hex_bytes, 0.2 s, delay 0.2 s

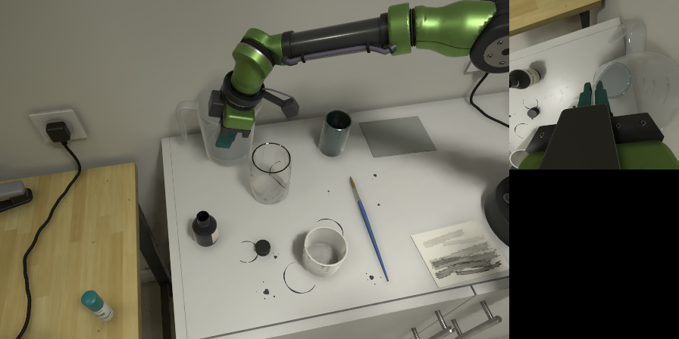R -50 568 485, -28 96 7, -7 -9 99, 9. Camera 667, 1 81 59, 100 -2 0

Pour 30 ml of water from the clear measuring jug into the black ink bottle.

8407C47727FE82A7E4FFF
